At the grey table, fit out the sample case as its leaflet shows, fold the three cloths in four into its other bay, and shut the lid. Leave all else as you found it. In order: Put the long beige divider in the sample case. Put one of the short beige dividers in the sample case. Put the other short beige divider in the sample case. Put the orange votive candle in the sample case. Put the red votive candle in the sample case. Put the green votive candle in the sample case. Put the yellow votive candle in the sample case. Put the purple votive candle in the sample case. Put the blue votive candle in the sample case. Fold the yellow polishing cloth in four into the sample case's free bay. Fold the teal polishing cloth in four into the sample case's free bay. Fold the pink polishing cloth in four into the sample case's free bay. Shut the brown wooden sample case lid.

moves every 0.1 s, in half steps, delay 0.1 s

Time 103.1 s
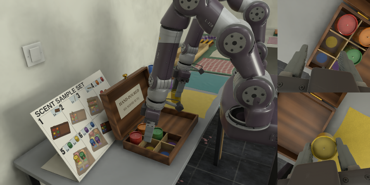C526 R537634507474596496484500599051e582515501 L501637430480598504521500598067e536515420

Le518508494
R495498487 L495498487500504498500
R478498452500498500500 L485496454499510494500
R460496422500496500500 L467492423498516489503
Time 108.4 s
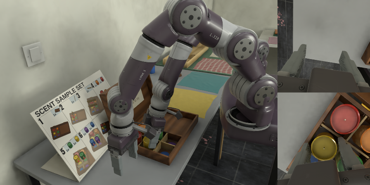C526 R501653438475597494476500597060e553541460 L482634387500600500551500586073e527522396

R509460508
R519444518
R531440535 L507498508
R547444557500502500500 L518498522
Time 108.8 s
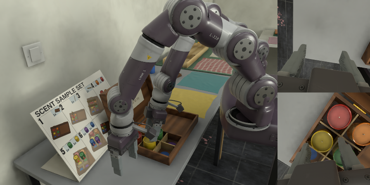C526 R503644440474596493476500597060e556534462 L482634387500600500551500586073e527522396

R553458579500506498503 L530498541
R545474594500514498500 L541498558500502500500
R537488602500518500500 L552500573
R534494606500520500500 L556500582
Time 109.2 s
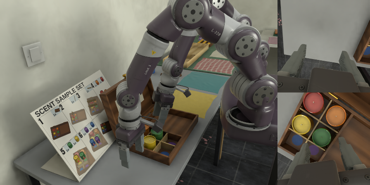C526 R512637457474596495482501598063e563523471 L489634397500600499552501586073e529520400

R534494606502522498500 L561502587
R533494605502522498500 L563502587
R533494605502522500503 L563500587
R532494607500520500500 L563500587502502498500
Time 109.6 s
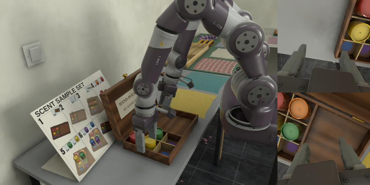C526 R519636479474597499497501600063e565518483 L501634414499600499552501585073e535516410

R532494607500522500503 L563500589
R532494607502522498500 L563500589502502500500
R531492605502520498500 L561500587
R530492599502518500500 L558502580502502498500
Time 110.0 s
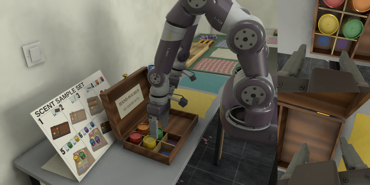C526 R527635503474597503513500599067e569515498 L515635435499600499553501585073e543514423

R525492591502518500503 L553502575
R523492585500518500500 L550500570
R523492581500516498500 L547500565
R523490581500516498500e519498545 L549500568e522502542
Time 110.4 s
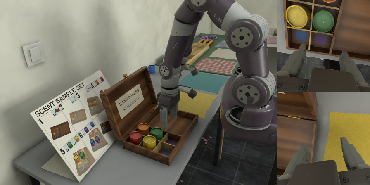C526 R532635518474596506524500597070e571514505 L523635448499600499554501584073e547514430

R521490582500516500500e528502541 L553502577502502498500e532508542
R526490587502518500500 L557502578
R530482590502518498503 L553498575
R527492573500516498500e519500535 L549500568e525508538
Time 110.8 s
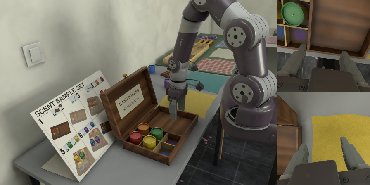C526 R536633535475596508535501594073e575513516 L535636465499600499554501584073e554515441

R515498544500510500500 L539502557
R513500525502506498500 L532502542
L524496532
L516500520
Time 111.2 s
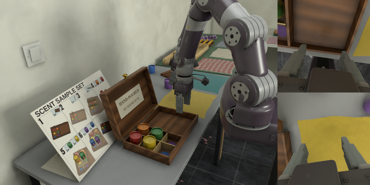C526 R538633542476597510539500592073e577514519 L541636475499600500554501584073e558517445

hold
R500500498 L502498500500502500500
L502498498
hold
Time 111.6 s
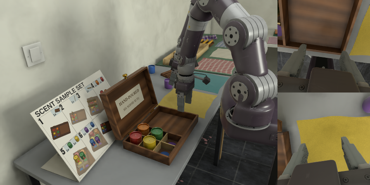C526 R538633542476597510539500592073e577514519 L543636477499600499555501584073e559517447

hold
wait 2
R499498496 L499500496
hold
hold
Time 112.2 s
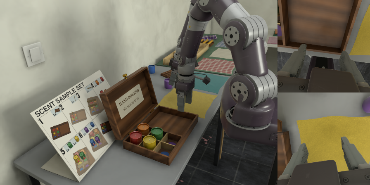C526 R538633542476597510539500592073e577514519 L543636477499600500555501584073e559517447

hold
B501499500
B505493498
B511484496
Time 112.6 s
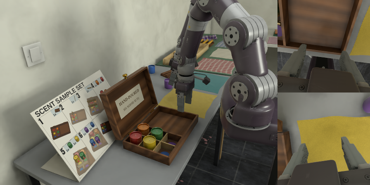C526 R538633542476597511539500592073e577514520 L542636477499600500555500583073e558517448

B517475493
B523467491
B529459488
B533452487
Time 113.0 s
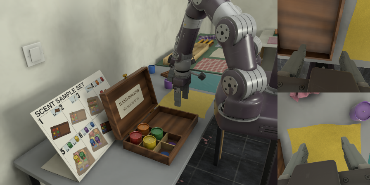C526 R537633560476597511542500591073e575514536 L540636495499600500557500582073e555517465

B536448485
R502500500 B538445485
B539443484
B539443484
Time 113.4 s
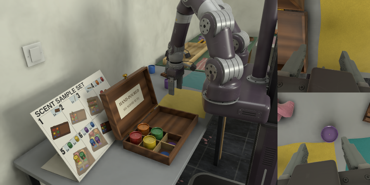C526 R537633590477597512545500589073e574514565 L537636525500600500561501579073e551517495

B537445484
B535449486
B532453487
B528460489
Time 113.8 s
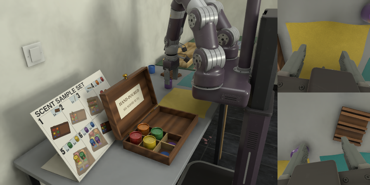C526 R539633620478597513549500587073e575514592 L536636555499600499564501577073e548517523

B523467491
B517476493
B510485495
hold
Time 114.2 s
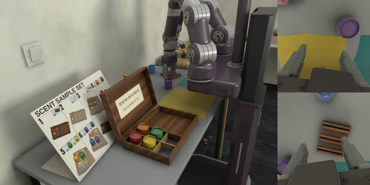C526 R540634635478597513551500586073e575514606 L536636570499600499566501575073e548517538

hold
hold
hold
hold
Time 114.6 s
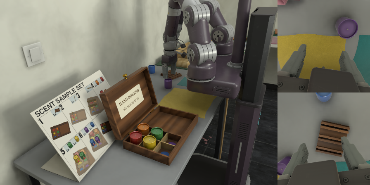C526 R540633633478597514551500586073e575514606 L536636569499600500566500575073e548517538

hold
hold
hold
hold
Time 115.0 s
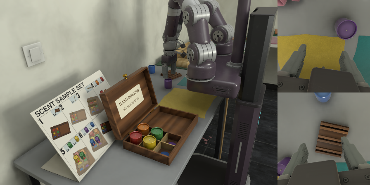C526 R540633634478597513551500586073e575514606 L536636569499600500566501575073e548517538

hold
R498500500 L500500500
R488500510 L501502513
R473504521 L503506525
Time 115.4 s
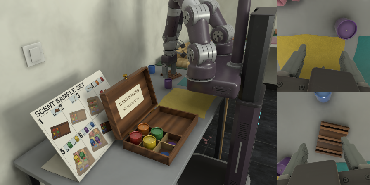C526 R539633635478597513551500586073e575515607 L536636570499600500566501575073e547518539

R456508535 L503510542
R441510547 L503514554
R448508540 L502518558
R475504519 L504518550
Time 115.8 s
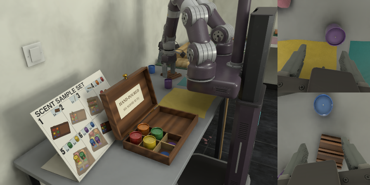C526 R530636643478597513551500586073e570519610 L536639580499600499566501575073e548521544

R495498503 L504510528
L503500507
hold
hold
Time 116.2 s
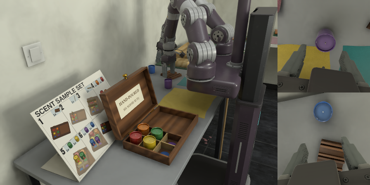C526 R528636644478597513551500586073e569521612 L536641585499600499566501575073e548525548

hold
R498498500500500502500
R496498499
R489496502501500504500
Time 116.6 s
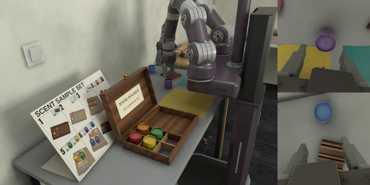C526 R528636645477596513551501586073e569521612 L536641585499600500566501575073e548525548

R483494504505498507500
R477494509506498510500
R474494515506500510500
R471492518508500512500
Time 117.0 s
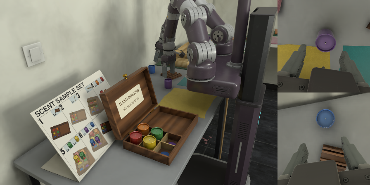C526 R524636646472595515550501586073e568522612 L536641585499600500566501575073e548525548

R470490524510500512500
R473488529512502511500
R476488534515504507500
R480490537515504505500
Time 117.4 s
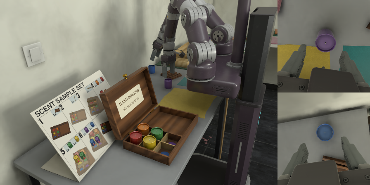C526 R517634653465591524552497585073e567524613 L536641585499600500566501575073e548525548

R485492540516504503500
R494494538515506499500
R501496535513508497500
R506500528510508492500e493512503 Le498502502
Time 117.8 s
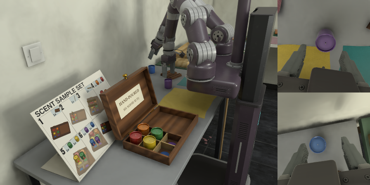C526 R516634661466588534555489583073e565525615 L536641585499600499566501575073e548525549

R509506523506506489500e495516503
R516512510501506484500e498518502
R516508503495506485500e493510505
R512518492491502486500e492514507
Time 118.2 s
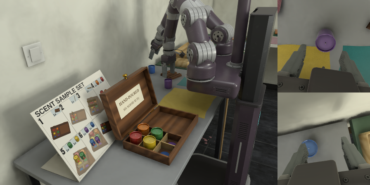C526 R518635665474589537557483580073e565527615 L536641585499600500566501575073e548525548

R509518486488500489500e492514507
R505516478486498491500e495510505
R500514473485498495500e495510505
R494512472484496497500e495510505
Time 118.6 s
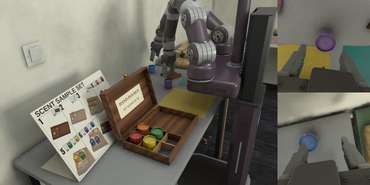C526 R519639662481594529556486582073e563530616 L536641585499600500566501575073e548525548

R490510471486494499500e493510505
R487506473487494503500e495508503
R487504475487496503500e497506503 L500500498
R490502479489496504500e497506503
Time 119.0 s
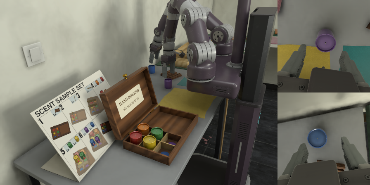C526 R517641657480596519553495585073e562531617 L536641585499600500566501575073e548525548

R491500486493496503500e497506503
R494500490495498503500e498504502
R495498493e498504502
Re500502502
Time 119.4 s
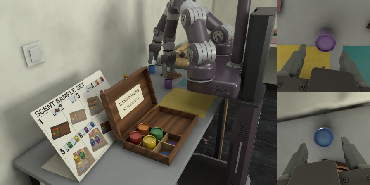C526 R515642655478597513552500586073e562532617 L536641585499600500566501575073e548526548

hold
hold
R496508501496498491497 L500510502500498500497
R493518505490498481495 L499524504500498500495
R488528508487500477500 L497536505
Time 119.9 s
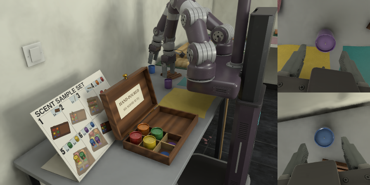C526 R514643655482598511551500586068e560536619 L536643585499600499565501576068e547528550

R488534508487500477500 L497540505
R496538501490500481500 L500538502
R501538496492500488500 L500534498
R503532497495500493500 L501526496
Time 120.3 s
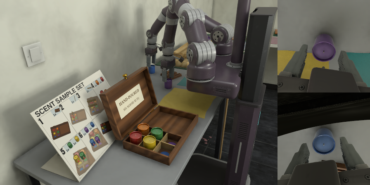C526 R512650656496600502551500586068e555545621 L535650587500600499565501576068e546532553

R503524497497500495500 L501518496
R503512497 L500510498
hold
R500498498
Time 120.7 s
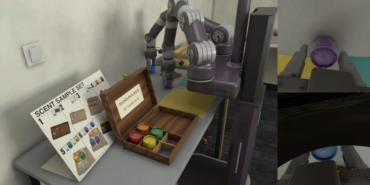C526 R513656656500600499551501586068e553551623 L535655587499600499565501576068e546536555

R500496498500500500476 L501496496500500500476
hold
R500498498 L500498498
hold
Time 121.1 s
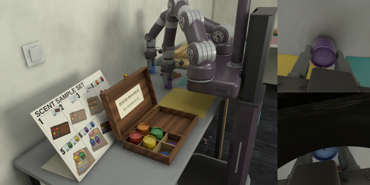C526 R513655656500600499551501586051e553551623 L535655586500600499565501576051e546536555

hold
hold
R501482496502500500490 L500484498502500500490
R503464495 L501468496
R512440490500500500500 L501450486
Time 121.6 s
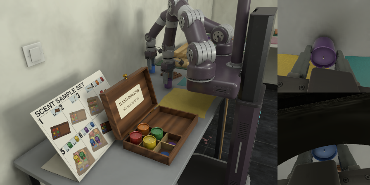C526 R513654656500600500551500586051e553550622 L535653587499600500565501576051e546535555

R524426483 L500438471500498500500
R544424469500496500500 L500440453
R561432454500490498500 L499454438498496500500
R573454438500480498500 L499466438
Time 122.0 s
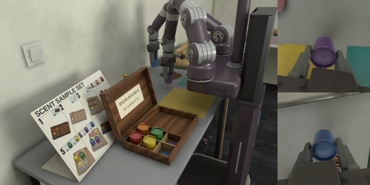C526 R519640652499600500549500587051e558537619 L535642580499600500564500576051e547525547

R577476427498470498500 L499472449
R578490423498464498500 L498478461500498500500
R576494422498464500500 L498484473
R571496427498466500500 L499490484
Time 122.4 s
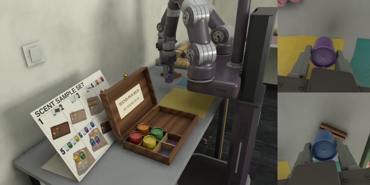C526 R535635637500600500529500596051e567523611 L535636570500600500563500578051e547518539

R563496434500468498500
R553496444500472498500
R543496454498478498500
R534498464498484500500
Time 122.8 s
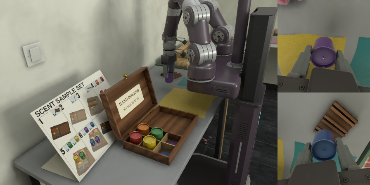C526 R547635625500600500508500600051e573515605 L535636569500600500563500578051e547517537

R524498474500488500500
R513496486
hold
hold
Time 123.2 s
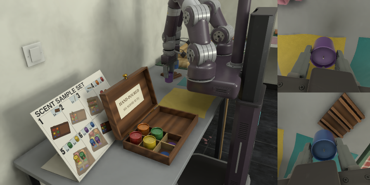C526 R551634621500600500501500600051e575513603 L535636569500600500563500578051e547517537

R500498498
hold
B497505501
B491513503
B485522506
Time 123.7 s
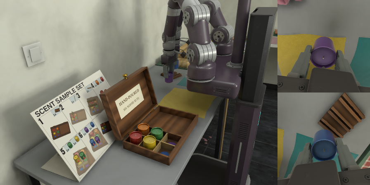C526 R551635620500600500501500600051e575513600 L535636568500600499563501578051e547517534

B479531509
B473539511
B468546512
B465551514
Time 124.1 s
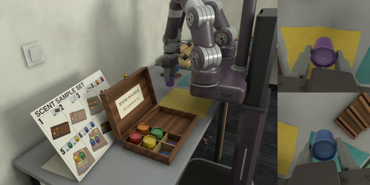C526 R550635604500600500499500600051e574513586 L535636552500600500561500579051e548517520

B462554515
B461556516
B460557516
B461556515
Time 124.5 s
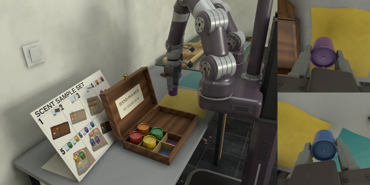C526 R549634571500600500494500600051e573513551 L536636518500600500557500582051e551517483

B463553514
B467549513
B470543512
B475536510
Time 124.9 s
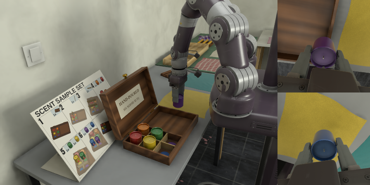C526 R549634542500600500490500600051e574513525 L539636489500600500554500584051e555517456

B480528508
B487520506
B493511503
hold
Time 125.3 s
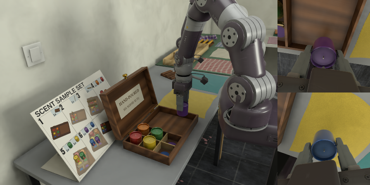C526 R550634528500600500488500599051e575513514 L540636475499600500552500585051e557517446

hold
hold
hold
hold
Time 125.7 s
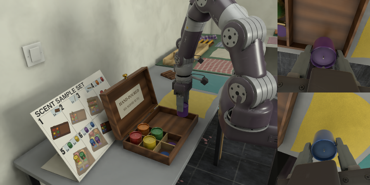C526 R549635528500600500488500599051e575513513 L540636475500600500552501586051e557517445

hold
hold
hold
L494498482
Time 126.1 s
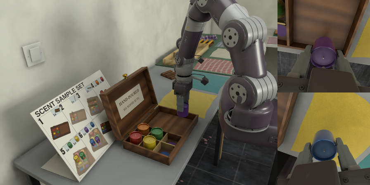C526 R549635528500600500488500599051e575513513 L540636475500600500552500586051e557517445

L485498464
L473500443
L467502427
L460502418
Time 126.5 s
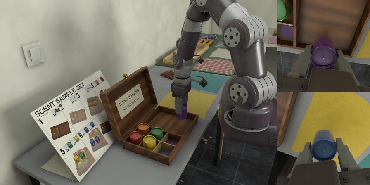C526 R550635528500600500488500599051e575513513 L536636466500600500552500586051e553516439

L457502413
L460502418
L465504425498498502500
L473510443
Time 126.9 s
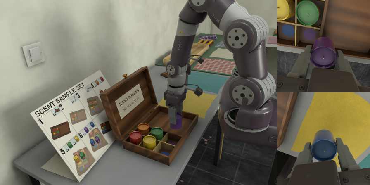C526 R549635528500600500488500599051e575513513 L529637451500600501552499585051e548515432

L480518461
L488524479
L495522493
L500512498
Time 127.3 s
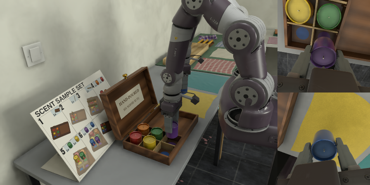C526 R549635528500600500488500599051e575513513 L524641443500600500551500586051e542518430

hold
L502498498
hold
hold
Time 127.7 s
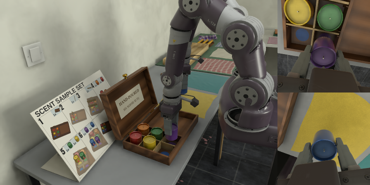C526 R549634528500600500488500599051e575513513 L524642443500600500551500586051e542518430

hold
L502498500
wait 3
L504506499
L504516499
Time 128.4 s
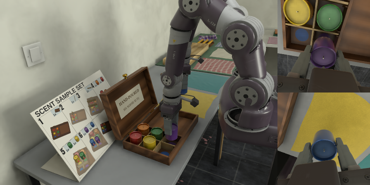C526 R549635528500600500488500599051e575513513 L524642443500600500551500586051e542518431

L504522501
L502526500
L502526500
L502524498
